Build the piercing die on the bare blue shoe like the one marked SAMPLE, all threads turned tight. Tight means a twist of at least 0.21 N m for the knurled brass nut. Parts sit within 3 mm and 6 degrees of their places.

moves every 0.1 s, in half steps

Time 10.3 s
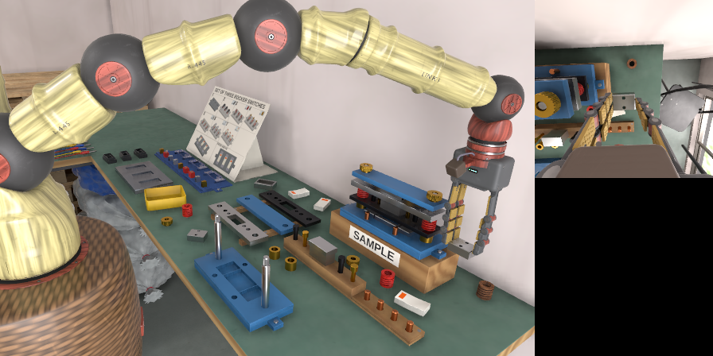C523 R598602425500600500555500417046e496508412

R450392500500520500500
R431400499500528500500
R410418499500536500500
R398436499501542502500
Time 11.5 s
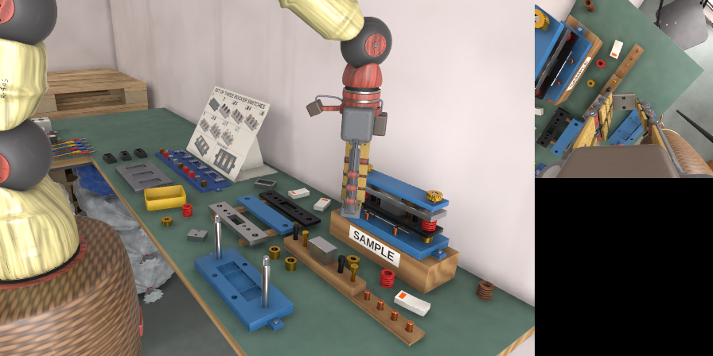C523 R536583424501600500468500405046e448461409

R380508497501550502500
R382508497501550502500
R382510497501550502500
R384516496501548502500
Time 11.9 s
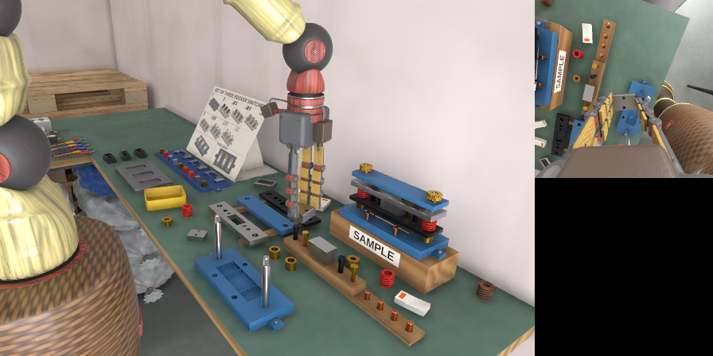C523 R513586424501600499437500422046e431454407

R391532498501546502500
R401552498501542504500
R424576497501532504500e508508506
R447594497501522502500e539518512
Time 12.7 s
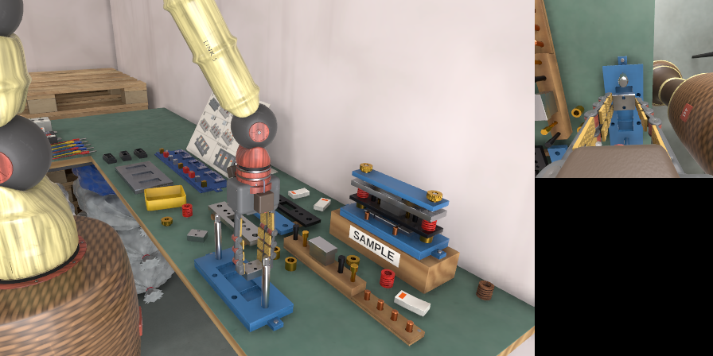C523 R492621423499600499417499444046e437460410

R499560498
R499538496
R499514498
hold
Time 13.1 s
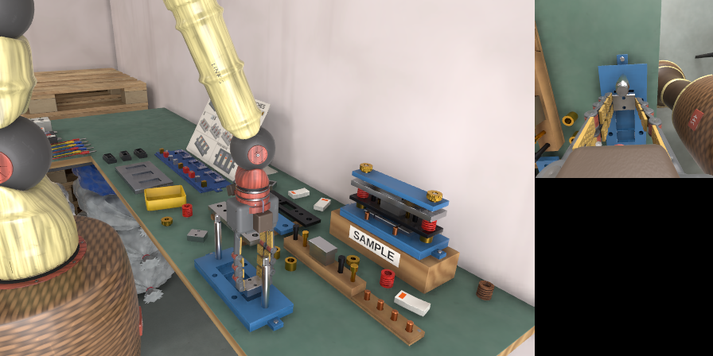C523 R492628423500600499417500444046e445466412

hold
R499496498
hold
hold
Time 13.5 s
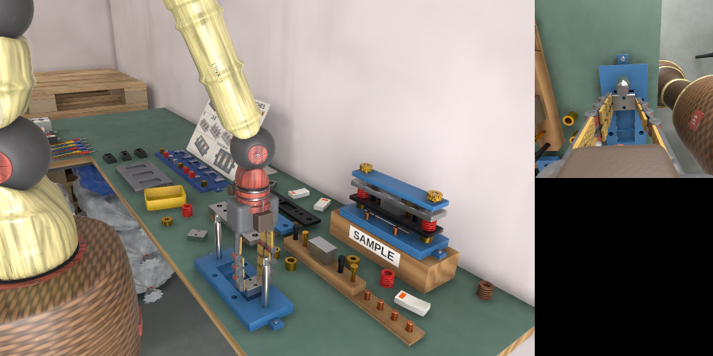C523 R492628423500600499417500444046e445466412

hold
R501496498
hold
hold
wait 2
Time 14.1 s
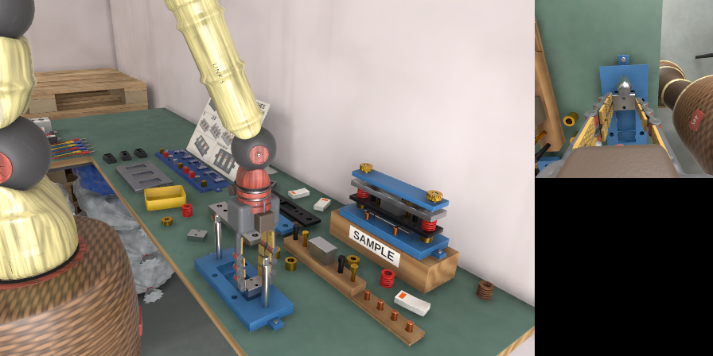C523 R493628423500600499417500444046e445466412

R497496497
hold
hold
hold
R495498497
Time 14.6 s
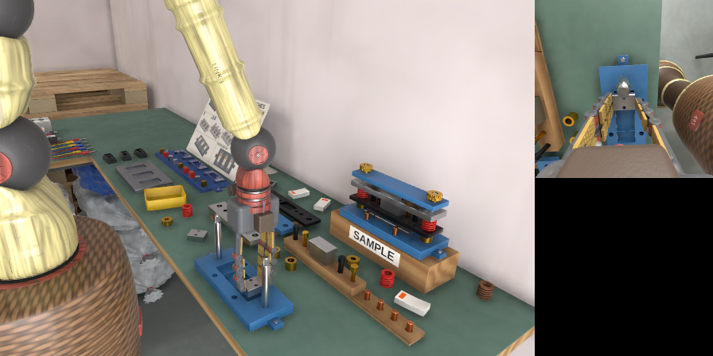C523 R492628423500600499417500444046e445466412

R493498496
R494500495
R497502497
R499506496
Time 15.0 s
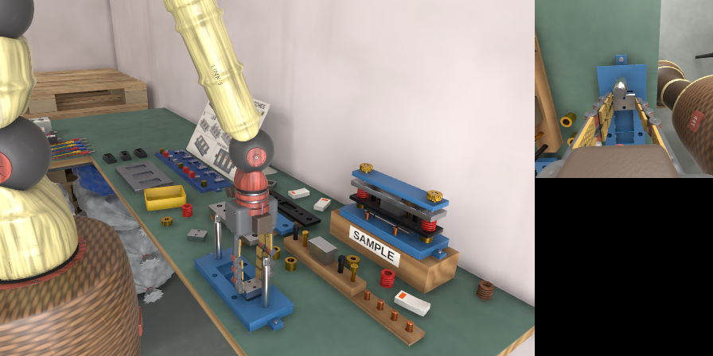C523 R492629423500600499417500444046e445466412

R501508496
R501508498
R499508498
R499512498
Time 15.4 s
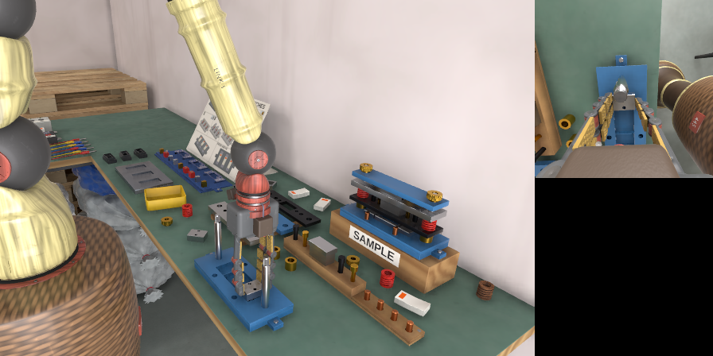C523 R492630422499600499417499444046e447467412

R498514499
hold
hold
hold
R497498497
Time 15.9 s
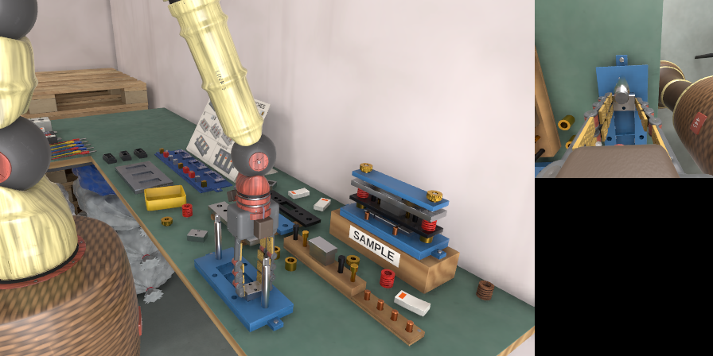C523 R492631422499600499417499444046e448468412

R497488497
R497480497
R498474499
R498482499
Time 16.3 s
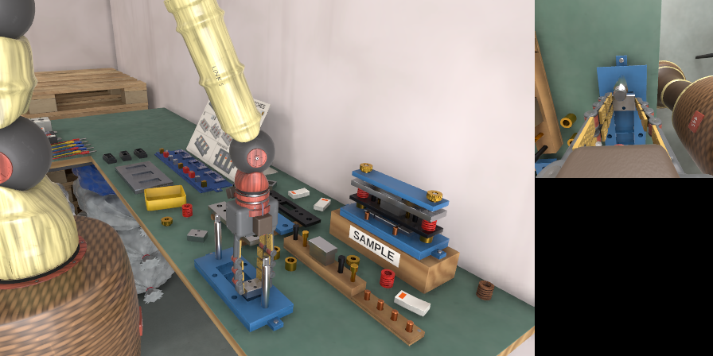C523 R492629422500600499417500444046e445466412

R498490499
hold
hold
hold
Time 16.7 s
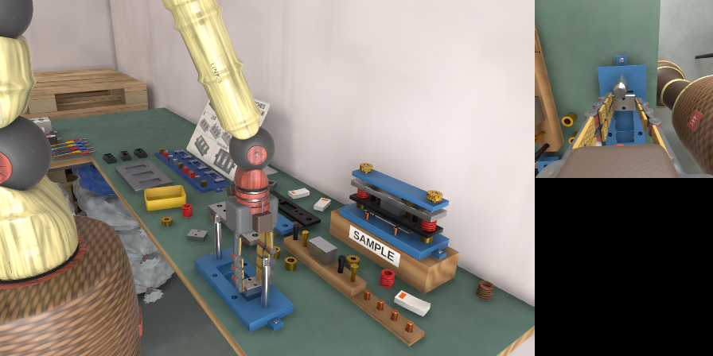C523 R492628422500600499417500444046e445465412

hold
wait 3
R498500499
R498504501502502499500
R498506501
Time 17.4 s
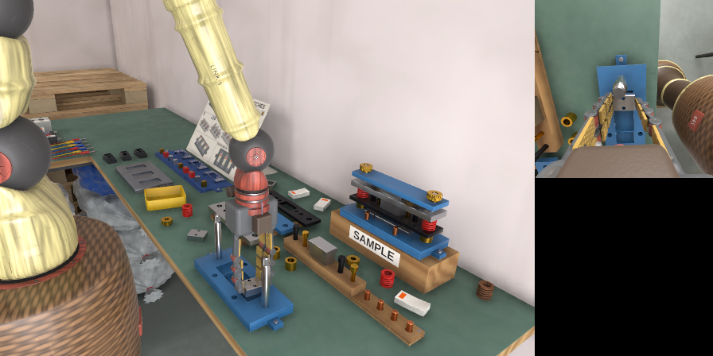C523 R492629423500600500417500445046e445466412

R499504498
R501504496
R501506496
R499508496
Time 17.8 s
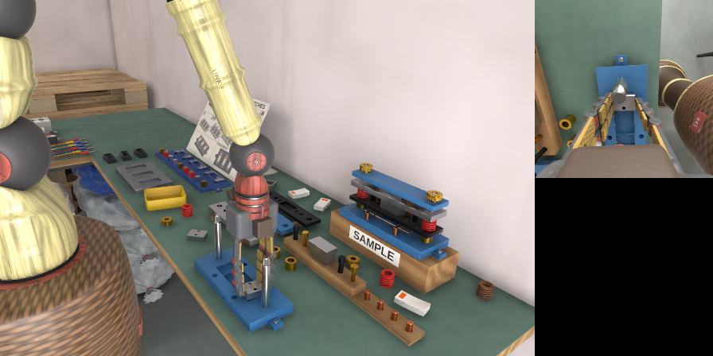C523 R492631422500600500417500445046e447467412

R498506499
R498508499
R498510499
hold
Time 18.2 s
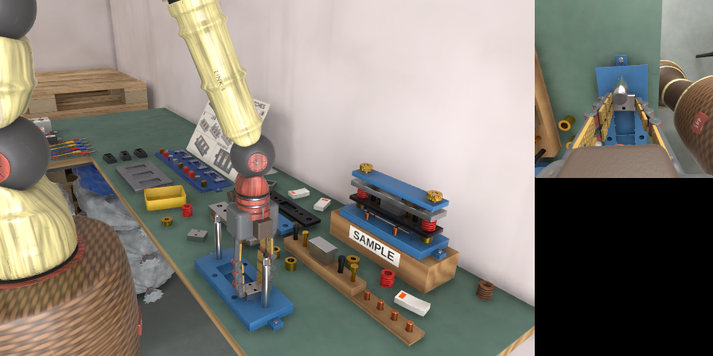C523 R492631422500600499417499445046e448468412

R498510499
hold
hold
hold
R498498499
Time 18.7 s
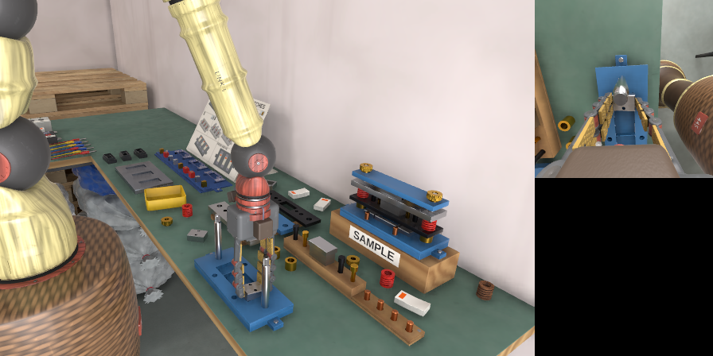C523 R492632422500600499417499445046e448468412

R498490499
R500490500503498497500
R498492501503500495500
R498496499505500494500
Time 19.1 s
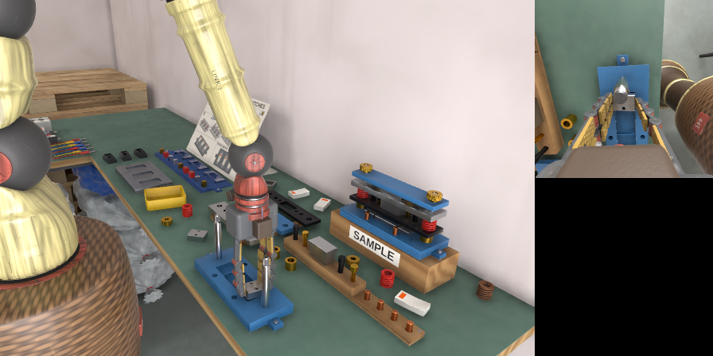C523 R492631423502600501417502445046e446467412

R497498497506500492500
R497500497506500492500
R498502499
R498504499
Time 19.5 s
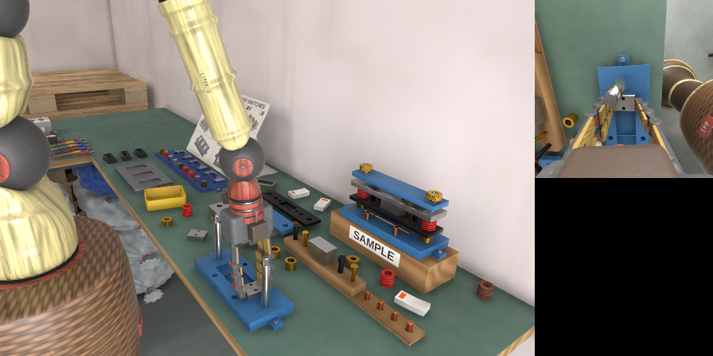C523 R492632422507600504417508445046e445467410

R498504499
hold
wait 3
R496498499
hold
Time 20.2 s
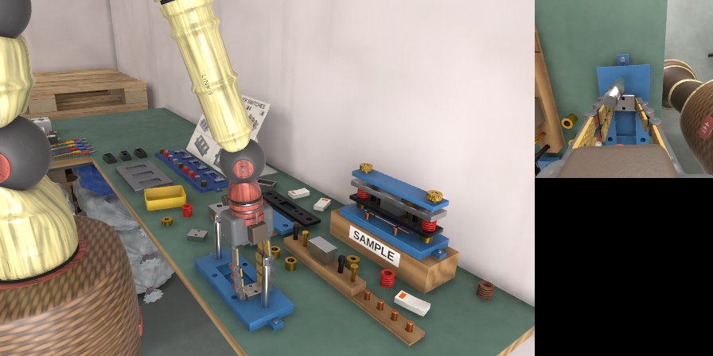C523 R492633422506600504417508445046e446467411

R496498499502500499500
hold
hold
hold
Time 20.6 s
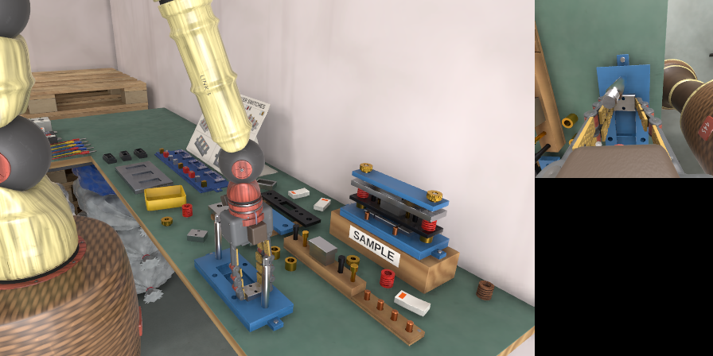C523 R492632422507600505417508445046e446467410

R496498499500500500510
R496498499500500500508
hold
hold
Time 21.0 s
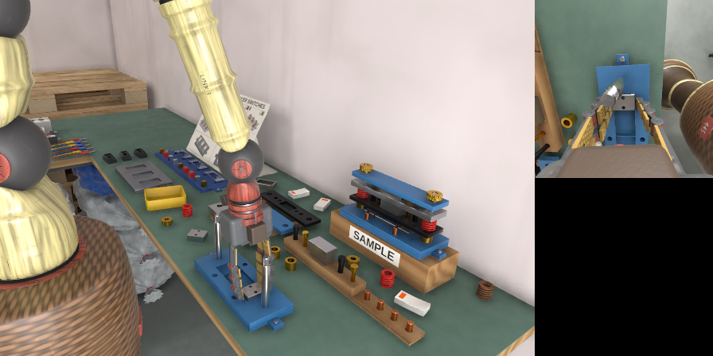C523 R492633422507600504417508444054e445467411

hold
hold
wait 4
R499496498
hold
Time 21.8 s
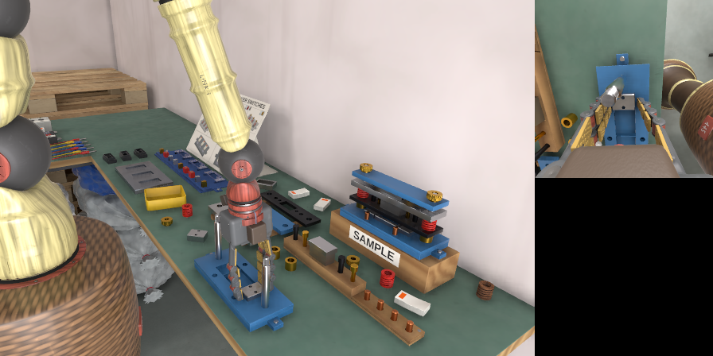C523 R492632422507600504417508445054e446467411

hold
R499498498
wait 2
R498476499
R494452502500496500509
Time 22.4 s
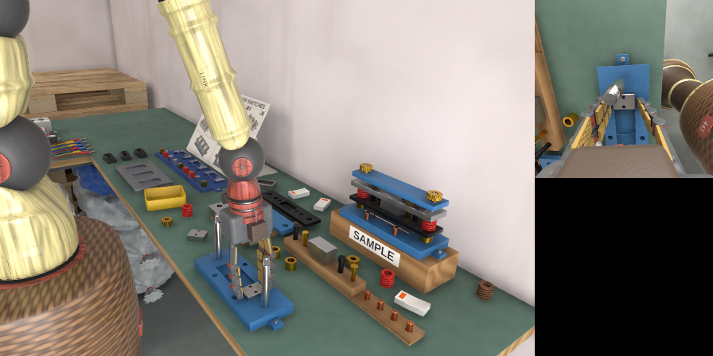C523 R492630422507600504417508445054e445467410

R491418511500486500500
R483400522500476500500
R474392539500458500500
R464400556500440500500
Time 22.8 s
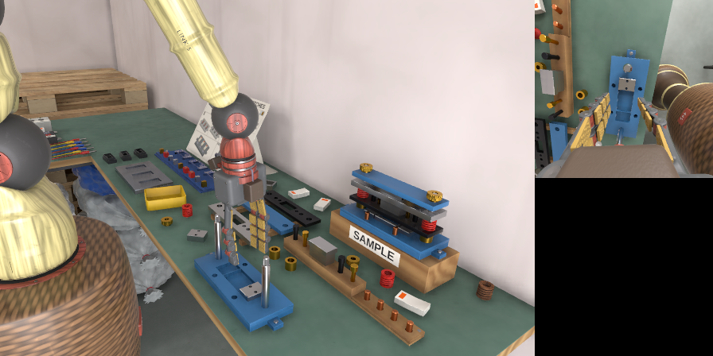C523 R488611428506600506431508428060e428457409

R455416574501422502500
R448432586501410502500
R444450593499400502500
R439462599497394503500
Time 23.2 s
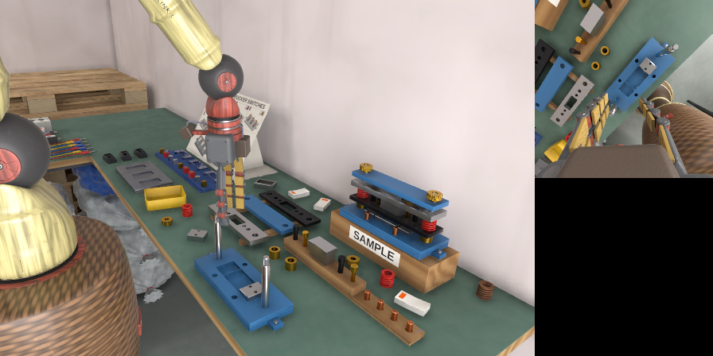C523 R478599446502600506488507401063e414452409

R438476601497390503500
R437486604496388501500
R436502602496388501500
R435516600498390499500
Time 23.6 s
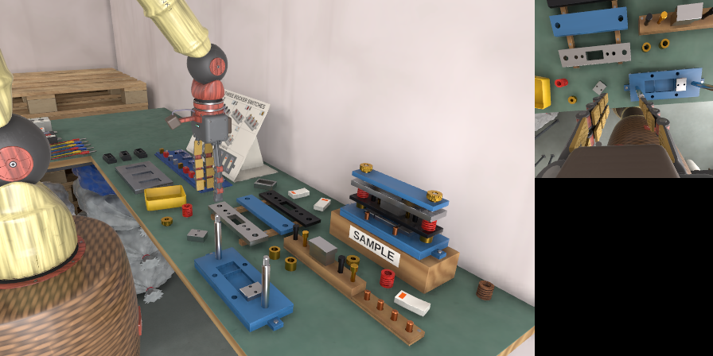C523 R465597467498600502560502420063e412452415

R440538593499398498500
R446560585499408498500
R458582569500426500500
R469598551502444499500
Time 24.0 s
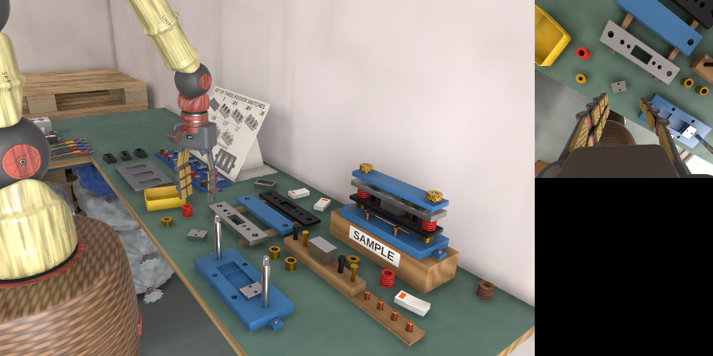C523 R455610483499600499594500467063e417457429

R479600529502464499500
R487592514502480499500
R493568504
R498546499504496499500
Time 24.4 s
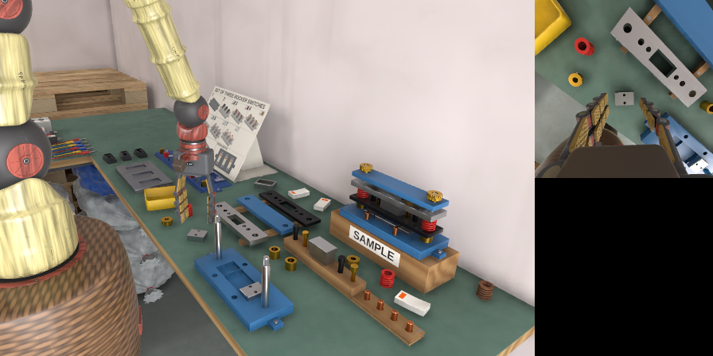C523 R453627486500600499598500479063e424466443

R497522497
R499506496502500499500
hold
R499498498
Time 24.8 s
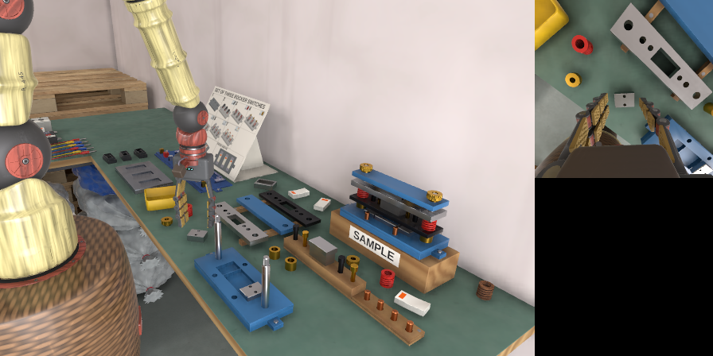C523 R453629486500600500598500480063e425467444

hold
R499504496
R497518490
R497528488
